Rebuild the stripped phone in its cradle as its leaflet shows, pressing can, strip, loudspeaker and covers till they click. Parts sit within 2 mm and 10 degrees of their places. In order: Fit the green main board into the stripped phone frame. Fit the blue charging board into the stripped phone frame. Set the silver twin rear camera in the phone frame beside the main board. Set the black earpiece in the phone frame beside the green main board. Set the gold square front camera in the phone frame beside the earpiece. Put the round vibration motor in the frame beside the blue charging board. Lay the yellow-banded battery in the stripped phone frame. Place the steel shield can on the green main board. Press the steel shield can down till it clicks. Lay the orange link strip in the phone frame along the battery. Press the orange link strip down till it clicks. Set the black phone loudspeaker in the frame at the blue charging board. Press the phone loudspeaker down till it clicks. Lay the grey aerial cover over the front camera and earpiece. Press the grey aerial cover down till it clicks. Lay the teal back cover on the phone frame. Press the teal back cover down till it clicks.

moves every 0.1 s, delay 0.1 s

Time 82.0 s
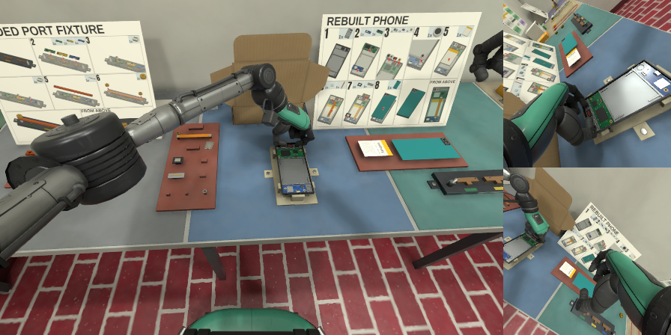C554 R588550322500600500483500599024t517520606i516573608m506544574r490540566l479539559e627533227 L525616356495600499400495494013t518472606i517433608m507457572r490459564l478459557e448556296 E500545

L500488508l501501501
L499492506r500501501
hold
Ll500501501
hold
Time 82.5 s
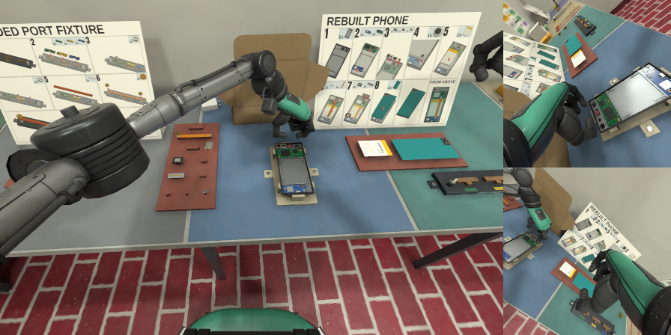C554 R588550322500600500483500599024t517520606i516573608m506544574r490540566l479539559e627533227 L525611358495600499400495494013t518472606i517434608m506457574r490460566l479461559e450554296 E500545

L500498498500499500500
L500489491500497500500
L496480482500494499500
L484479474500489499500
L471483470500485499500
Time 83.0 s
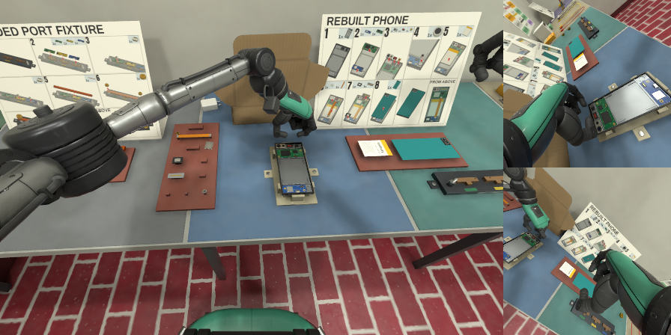C554 R588551322500600500483500599024t517520606i516573608m506544574r490540566l479539559e627533227 L523605353496600499401496487013t518472606i517434608m506457574r490460566l478461559e442554297 E500545

L458489481500484499500e440497488
L448495496500484499500e447496485
L443499506499484499500e453497482
L442501510499485498500e458498479
L442501511500485499500e461497478
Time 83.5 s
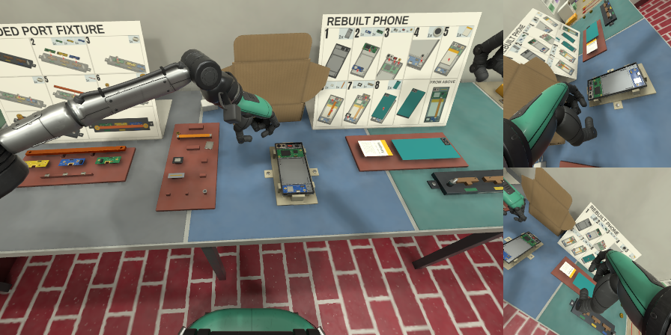C554 R588551322500600500483500599024t517520606i516573608m506544574r490540566l479539559e627533227 L495601349499600500410499455013t518472606i517434608m506457574r490460566l478461559e407553287 E500545

L442500510500485499500e465496477
L442500510500485499500e468495477
L443499511501485500500
L443503512500485500500
L446505516500485499500
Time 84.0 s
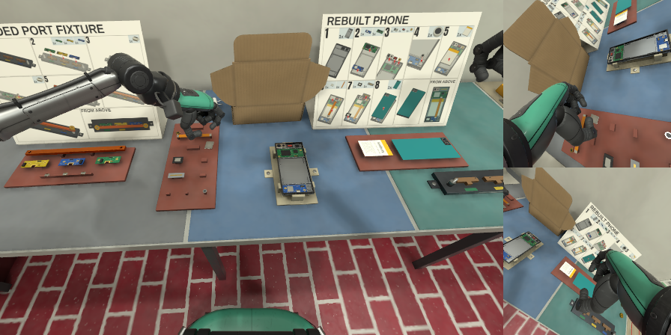C554 R588550322500600500483500599024t517520606i516573608m506544574r490540566l479539559e627533227 L466601354500600501425501434013t518472606i517434608m506457574r490460566l478461559e393550277 E500545

L452512524501485499500
L461520532501485500500
L473525532501487500500
L483527527501490500500
L490524519501493501500
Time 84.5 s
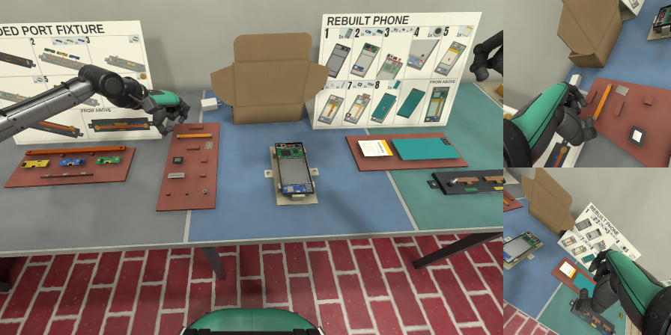C554 R588550322500600500483500599024t517520606i516573608m506544574r490540566l479539559e627533227 L445611369502600502445503417013t518472606i517434608m506457574r490460566l478461559e391552274 E500545

L495519512501496501500
L498511505
hold
L501500500501500500500
Le499496501
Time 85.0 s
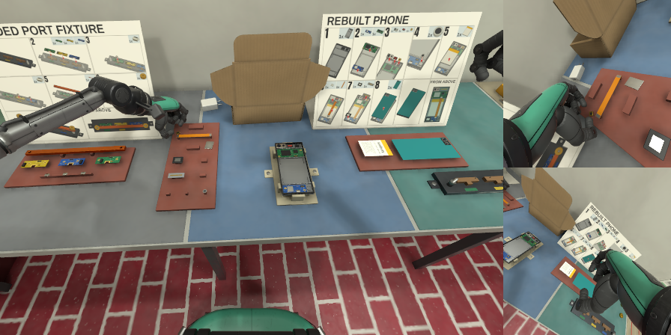C554 R588550322500600500483500599024t517520606i516573608m506544574r490540566l479539559e627533227 L442618373501600502449503414013t518472606i517434608m506457574r490460566l478461559e395556276 E500545

hold
L500499500
hold
L499501501
L499504501500499500500
L500505501
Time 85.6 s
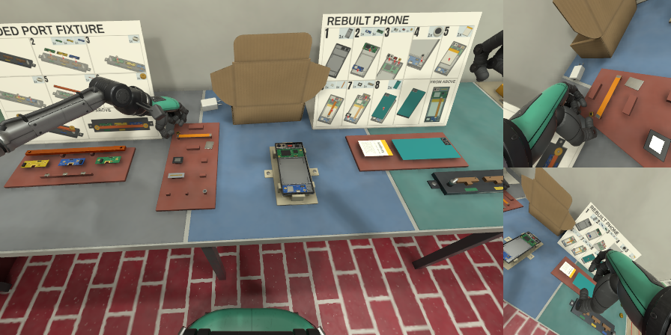C554 R588550322500600500483500599024t517520606i516573608m506544574r490540566l479539559e627533227 L442618373501600503449503414013t518472606i517434608m506457574r490460566l478461559e394555277 E500545

L500505500
L500505500
L500505500
L500505499
L500504499
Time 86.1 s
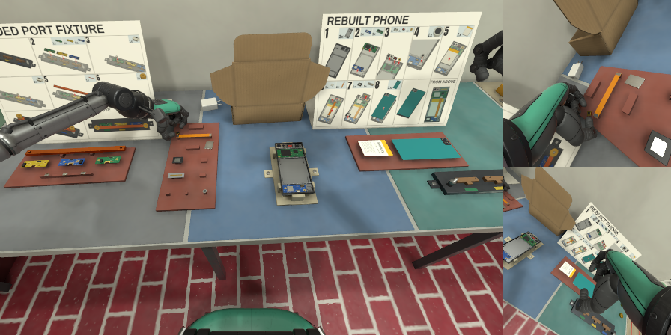C554 R588550322500600500483500599024t517520606i516573608m506544574r490540566l479539559e627533227 L442621374501600503450503413013t518472606i517434608m506457574r490460566l478461559e395556277 E500545

L500504500
L500504500
L500500500
Lt500500501
hold
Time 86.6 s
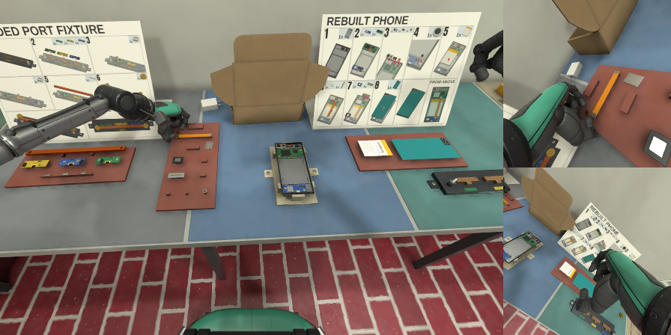C554 R588550322500600500483500599024t517520606i516573608m506544574r490540566l479539559e627533227 L442622374501600503450503413013t517472606i517434608m506457574r490460566l478461559e396557277 E500545

hold
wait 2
Lt500497500i500503500
Lt500495500i501505500
hold
L500500500i501505500
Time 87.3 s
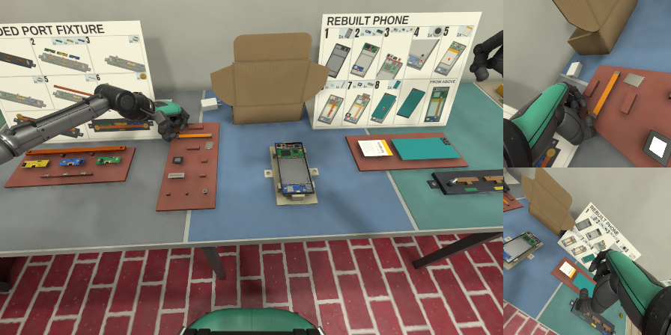C554 R588550322500600500483500599024t517520606i516573608m506544574r490540566l479539559e627533227 L442622374501600503450503413007t518469606i518437608m506457574r490460566l478461559e396557277 E500545

Li500505500
Lt500498500i500505500
Lt500498500i500505500
Lt500497500i501505500
Lt500497500i501505500
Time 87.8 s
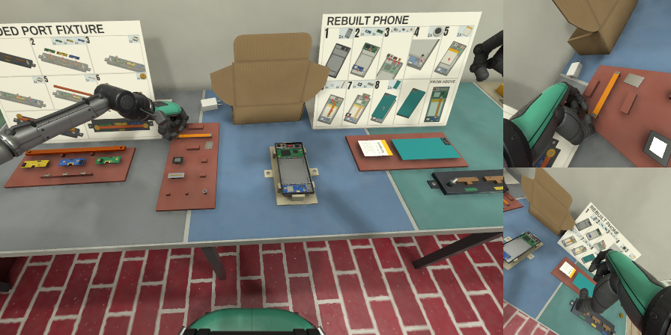C554 R588550322500600500483500599024t517520606i516573608m506544574r490540566l479539559e627533227 L442622374501600503450503413000t517466606i519444608m506457574r490460566l478461559e395557277 E500545

Lt500501500i500501500
Lt500499499i500502498m500500499r500500499l501500499
Lm500500497r500500497l501499498
Lt500498499i500503499l501500497
Lm500500497r500500497
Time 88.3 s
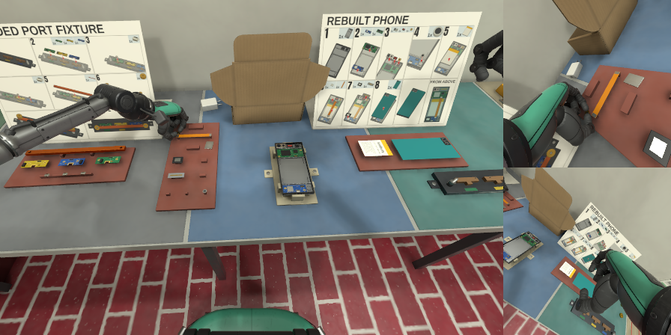C554 R588550322500600500483500599024t517520606i516573608m506544574r490540566l479539559e627533227 L442622374501600503450503413000t517465606i519444608m506457572r490460564l479461558e395556277 E500545

Li501503499m500500497r500499498l500500498
L499498500r500499498
L499496500
L500492500
L500490500
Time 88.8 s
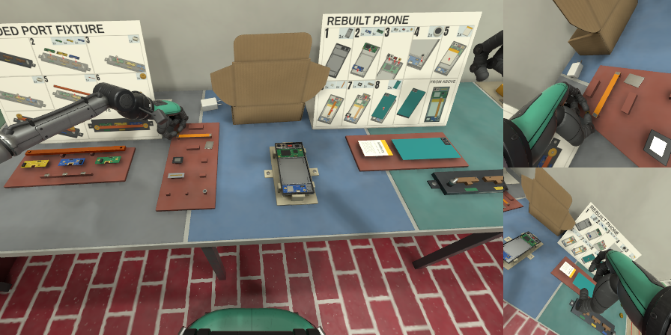C554 R588550322500600500483500599024t517520606i516573608m506544574r490540566l479539559e627533227 L442621374501600503450503413000t517466606i519445608m506457569r490459561l479461556e395556277 E500545

L500488500
L500489500
L501493500
hold
L500499500
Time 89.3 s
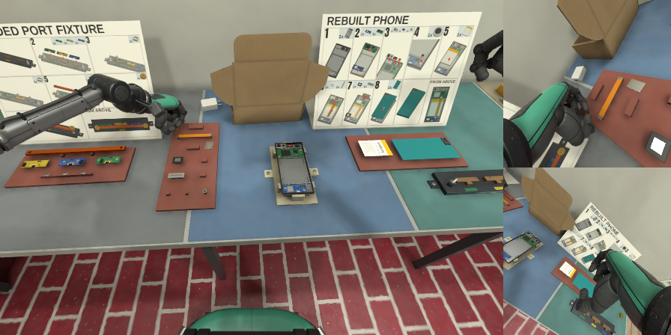C554 R588550322500600500483500599024t517520606i516573608m506544574r490540566l479539559e627533227 L442616374501600503450503413000t517466606i519445608m506457569r490459561l479461556e394555277 E500545

hold
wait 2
L503488492500499500500
L508476482500497499500t501497499i500503498l500499499
L516470471501494498500
L526471462501491497500
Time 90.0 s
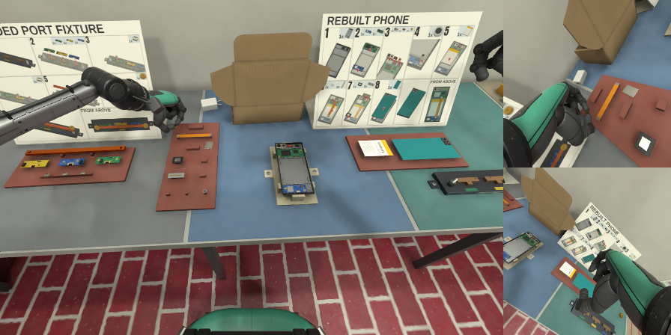C554 R588550322500600500483500599024t517520606i516573608m506544574r490540566l479539559e627533227 L445610368502600503453504412000t518466606i519445608m506457569r490459561l478460555e391553274 E500545

L539478464501490497500
L549488471500490497500
L556495479500490497500e515508515
L558498484501490497500e524511522
L559499486502490497500e531515524
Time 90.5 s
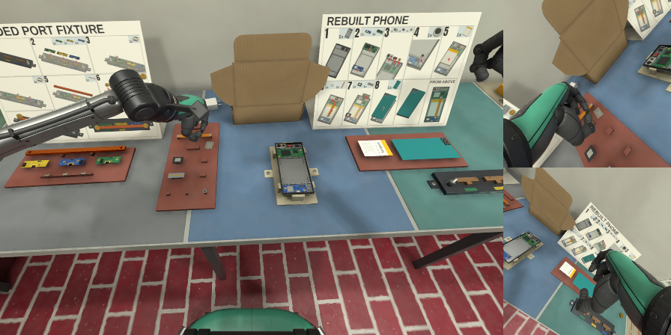C554 R588550322500600500483500599024t517520606i516573608m506544574r490540566l479539559e627533227 L469601353507600507471509405000t518466607i519445608m506457569r490459561l478460555e390553273 E500545

L559500486502490497500e536517525
L559500486502490497500e542517524
L559500487502490498500e547516523
L559500488502490498500e552514521
L559502490502490498500e555513517
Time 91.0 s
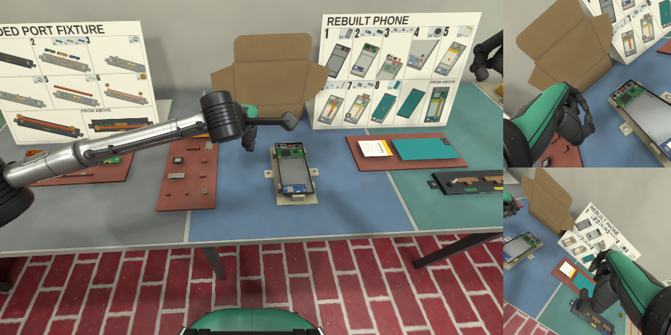C554 R588550322500600500483500599024t517520606i516573608m506544574r490540566l479539559e627533227 L502601346511599512490513401000t518466607i519445608m506457569r490459561l478460555e410561286 E500545

L556505499503489497500e558511513
L550510510504489497500e557508508
L535518519503491498500e545506503
L519521524502493499500e531504500
L508521522502496499500e519504498
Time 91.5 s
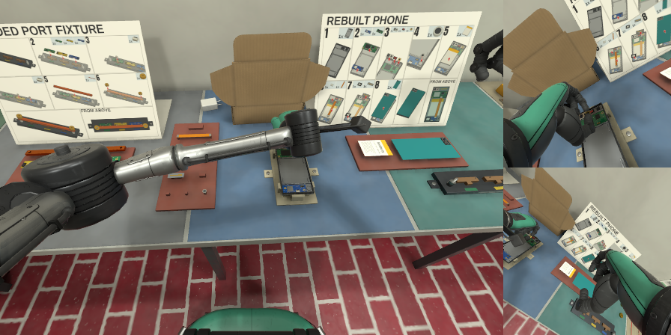C554 R588550322500600500483500599024t517520606i516573608m506544574r490540566l479539559e626533227 L527607350512598518510517402000t518466607i519445608m506457569r490459561l478460555e439566291 E500545

L504517516501498499500
L501509508
hold
hold
hold
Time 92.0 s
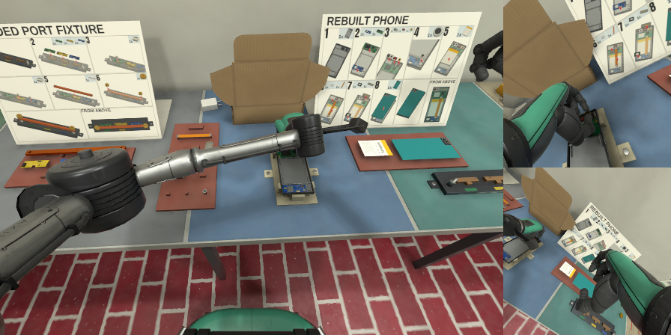C554 R588550322500600500483500599024t517520606i516573608m506544574r490540566l479539559e627533227 L529613356512597520513518403000t518466607i519445608m506457569r490459561l478460555e446567291 E500545

hold
L499501501501500500500
L500503502
L500504502500501500500
L500504501
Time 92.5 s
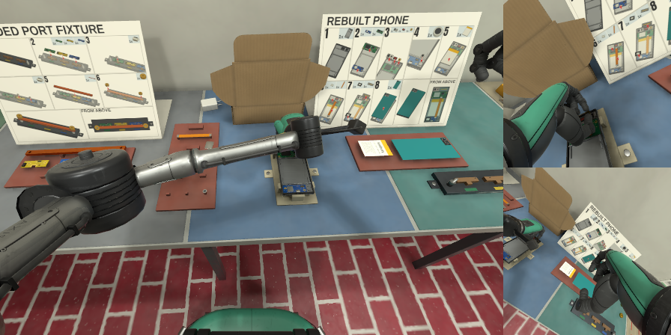C554 R588550322500600500483500599024t517520606i516573608m506544574r490540566l479539559e627533227 L529614356512597520513519403000t518466607i519445608m506457569r490459561l478460555e446568291 E500545

L499504501
L500503500
L500503500
L500503500
L500503499
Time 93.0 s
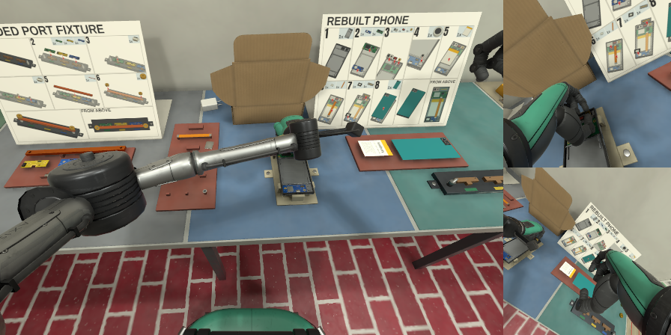C554 R588550322500600500483500599024t517520606i516573608m506544574r490540566l479539559e627533227 L529616357512597520512519402000t518466607i519445608m506457569r490459561l478460555e446568290 E500545

L500504499
L500499500
hold
hold
hold
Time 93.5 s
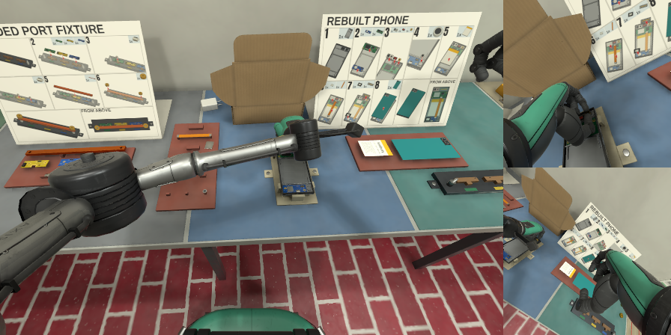C554 R588550322500600500483500599024t517520606i516573608m506544574r490540566l479539559e627533227 L529616357512597520512519402000t518466607i519445608m506457569r490459561l478460555e446569290 E500545

hold
Li500502500
hold
hold
hold
hold
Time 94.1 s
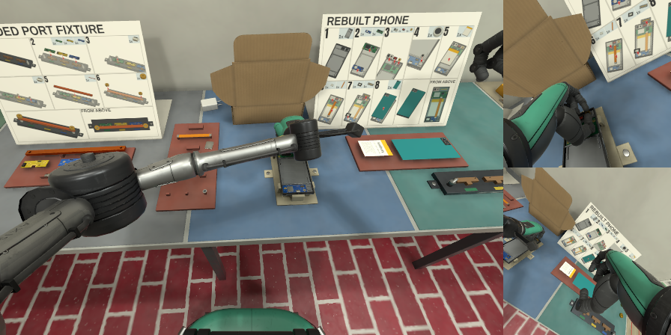C554 R588550322500600500483500599024t517520606i516573608m506544574r490540566l479539559e627533227 L529616357512597520512519403000t518465607i519445609m506457569r490459561l478460555e446569290 E500545

Lt500498499
Lt500499500i500501500
Lt500501500i500499500
Lt500502500i500498500
Lt500503500i500497500
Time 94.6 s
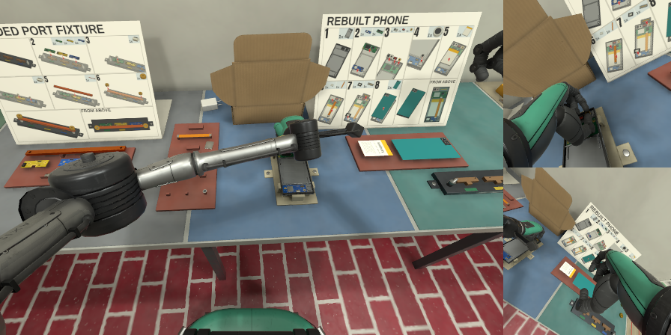C554 R588550322500600500483500599024t517520606i516573608m506544574r490540566l479539559e627533227 L529616357512597520512519403000t518466607i519445609m506457569r490459561l478460555e446569290 E500545

Lt500504500i499495500m500500501r500500501l500500501
Lt500505500i499492500m500500502r500500502l500500502
Lt500502500i499494499
Lm500500502r500501503l500500502
Lm500500502r500500502
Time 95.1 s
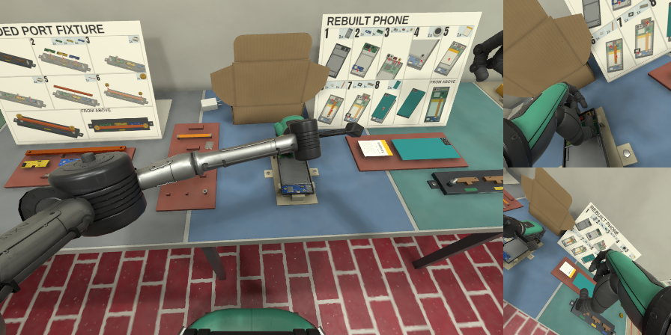C554 R588550322500600500483500599024t517520606i516573608m506544574r490540566l479539559e627533227 L529616357512597520512519402009t518470606i518436608m506457570r490459563l478460557e446569290 E500545

L500498500t499501500m500500502r500500502l500500502
L500494500m500500502r500500502
L498490500m500500502
L494488499t500499500l501501501
L492488499i500501500
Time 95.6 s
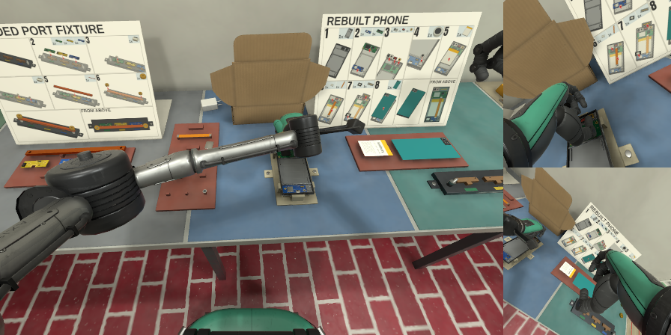C554 R588550322500600500483500599024t517520606i516573608m506544574r490540566l479539559e627533227 L528613357512597520512519403010t517471606i518436608m506457573r490460566l478460559e446568290 E500545

L494493499m500499501
hold
hold
L496488497500505500500t500501500i500499500
L490477492499511501500
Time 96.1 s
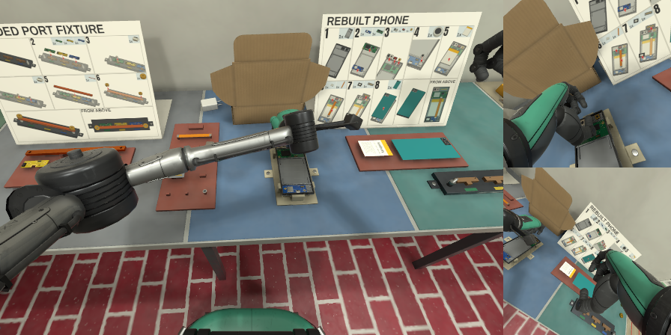C554 R588550322500600500483500599024t517520606i516573608m506544574r490540566l479539559e627533227 L526610356512597520511519402009t517470606i518436608m506456574r490460566l479461559e443567291 E500545

L481477488498518501500e461488502
L475484484498526502500e450487498
L471490483498530502500e446487492
L469496482498531502500
L469499482498531503500
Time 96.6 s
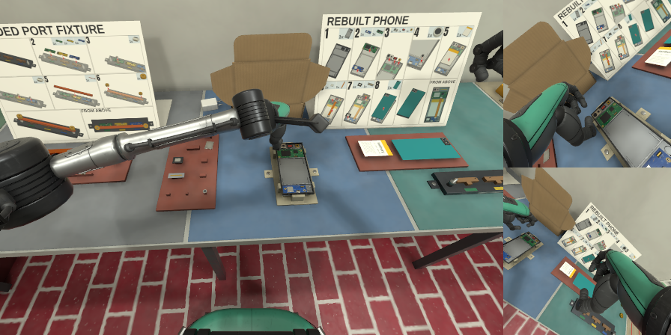C554 R588550322500600500483500599024t517520606i516573608m506544574r490540566l479539559e627533227 L515601348516598512469516406010t517470606i518435608m506456574r490460566l479461559e422562290 E500545

L469500482498531503500
L469500482498531503500
L468500482498531503500
L469499483499531502500
L469499483500531502500
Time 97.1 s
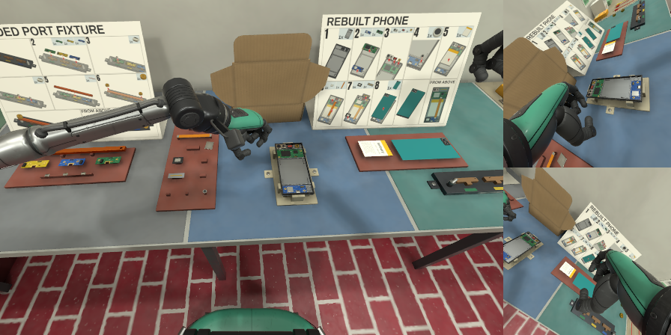C554 R588551322500600500483500599024t517520606i516573608m506544574r490540566l479539559e627533227 L496601337512599501418511444010t517470606i518435608m506456574r490460566l479461559e397552281 E500545

L469500482500531502500
L469500482500531503500
L470501482501531503500
L471503482501531502500
L472509484501531502500
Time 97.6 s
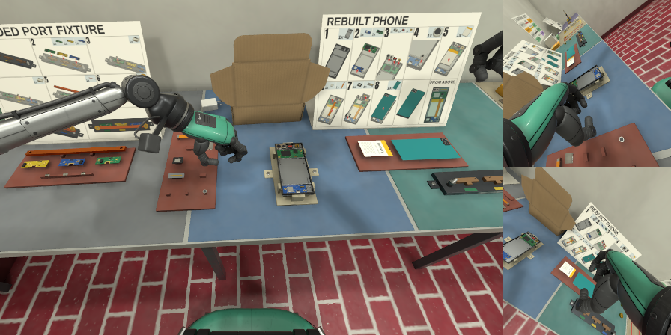C554 R588551322500600500483500599024t517520606i516573608m506544574r490540566l479539559e627533227 L479602327506600498400506498010t517470606i518435608m506456574r490460566l479461559e391551275 E500545

L475515486501530502500e501502501
L482522489501525502500
L488526492501519502500
L493525495500513501500
L496520497500508501500
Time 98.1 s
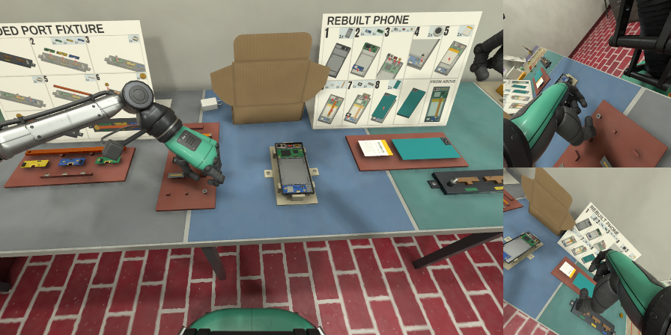C554 R588550322500600500483500599024t517520606i516573608m506544574r490540566l479539559e627533227 L471611322503600499407503537010t517470606i518435608m506456574r490460566l479461559e391553275 E500545

L498511498500504501500
hold
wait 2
L500501500
L500503500
L501505500
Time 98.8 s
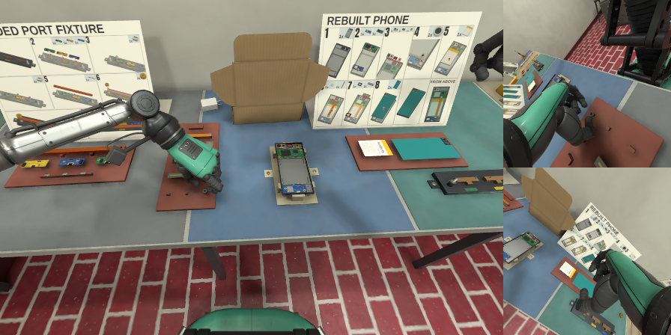C554 R588550322500600500483500599024t517520606i516573608m506544574r490540566l479539559e627533227 L470616321502600499409503542010t517470606i518435608m506456574r490460566l479461559e393555275 E500545

L501505500
L500505500
L500505500
L500504500
L500503500
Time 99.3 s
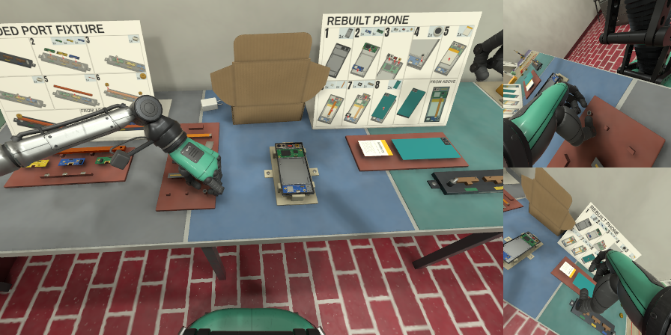C554 R588550322500600500483500599024t517520606i516573608m506544574r490540566l479539559e627533227 L470619321502600499409502542010t517470606i518435608m506456574r490460566l479461559e394557275 E500545

L500502500
hold
hold
Lt500497500i500503500
Lt500495500i500505500
Li500505500
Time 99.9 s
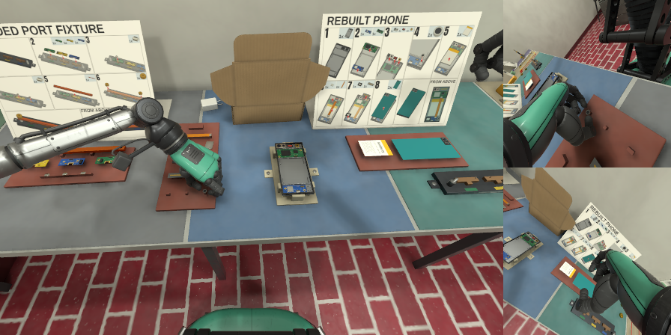C554 R588550322500600500483500599024t517520606i516573608m506544574r490540566l479539559e627533227 L470620322502600499409502542008t517469606i518436608m506456574r490460566l479461559e394557275 E500545

Li501505500
Li501506500
Lt500499500
Lt500498500i500506500
Lt500497500i500505499
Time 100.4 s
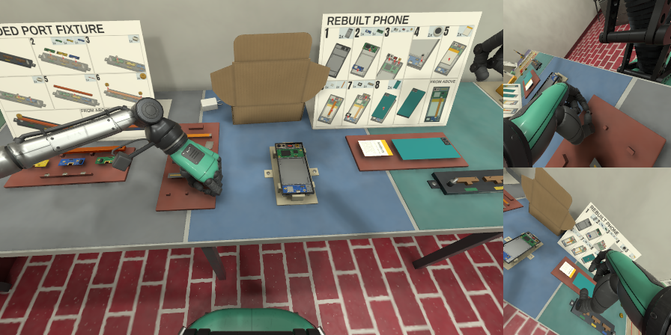C554 R588550322500600500483500599024t517520606i516573608m506544574r490540566l479539559e627533227 L470620322502600499409502542000t517465607i519444608m506456574r490460566l479461559e394557275 E500545

Lt500501499i500501499
Lt501499498i501502498m500500498r500500498l500500499
Lm500500497r500500497l500500497
Lt500497499i500503499m500500497
Lm500500497r500500497
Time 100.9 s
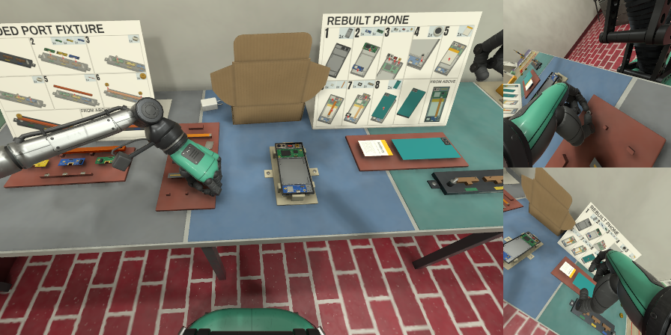C554 R588550322500600500483500599024t517520606i516573608m506544574r490540566l479539559e627533227 L470620322502600499409502542000t518465606i519445608m506456572r490460564l479461557e394557275 E500545

L500498500m500500497l500499498
L500496500r500499498
L500494500
L500494500
L500494500
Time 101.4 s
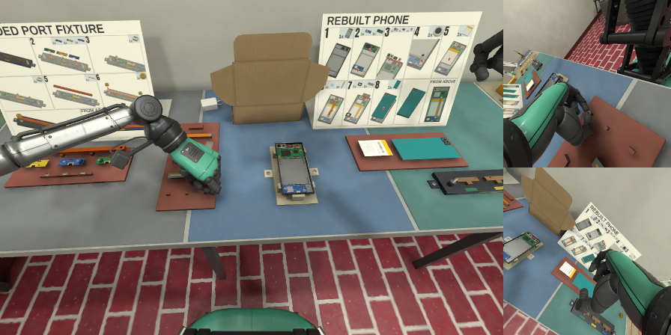C554 R588550322500600500483500599024t517520606i516573608m506544574r490540566l479539559e627533227 L470618321502600499409502542000t517466606i519446608m506456569r490459561l478460555e394556275 E500545

L500495500
hold
hold
L500498499500501499500
L502489498500502499500
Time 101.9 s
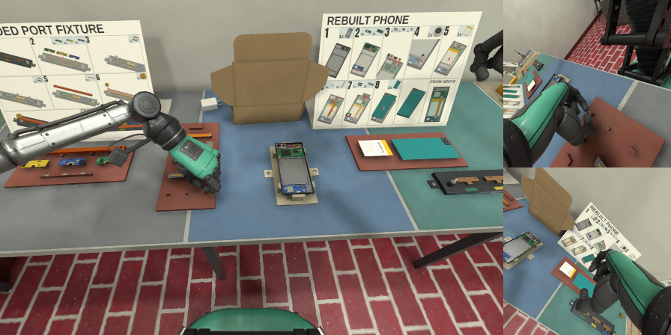C554 R588550322500600500483500599024t517520606i516573608m506544574r490540566l479539559e627533227 L470616322502600499409503542000t517466607i519446608m506456569r490459561l478460555e393556275 E500545

L506480496500503498500e499492503
L516477490498507496500
L526479484497510494500
L532483481496512493500
L533487481496513493500
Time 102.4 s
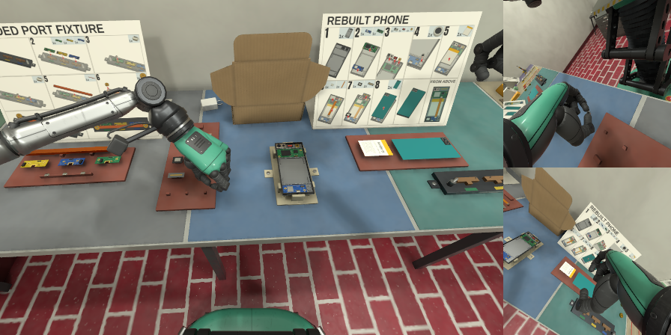C554 R588550322500600500483500599024t517520606i516573608m506544574r490540566l479539559e627533227 L481606315511599494417512555000t517465606i519446608m506456569r490459561l478460555e396555279 E500545

L529490483496511494500
L524491486497509495500
L518493490498507497500
L512495493498505498500e509499506
L506498496
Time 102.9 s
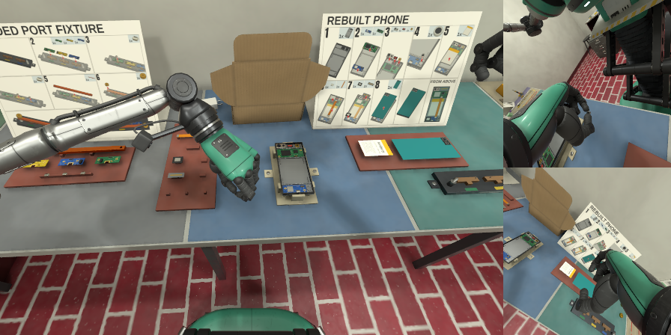C554 R588550322500600500483500599024t517520606i516573608m506544574r490540566l479539559e627533227 L493601308516598488428521566000t517465606i519446608m506456569r490459561l478460555e403557283 E500545

L502499499499500499500
hold
hold
B500499500
B503492500
